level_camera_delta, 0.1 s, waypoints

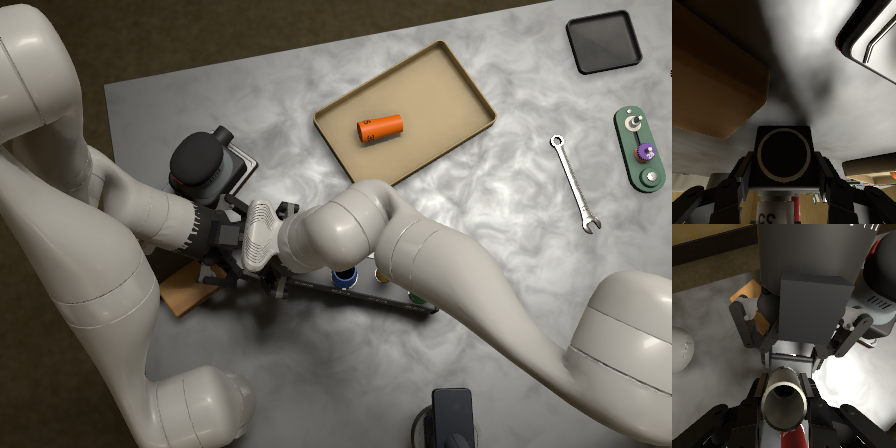R -93 985 160, -38 93 4, 11 0 99, 33. L -124 1045 175, 63 77 -14, 21 0 98, 60. Camera 1092, 0 98 21, 100 0 0

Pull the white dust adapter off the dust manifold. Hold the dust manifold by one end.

R500494501500465500467 L500504500500501501490
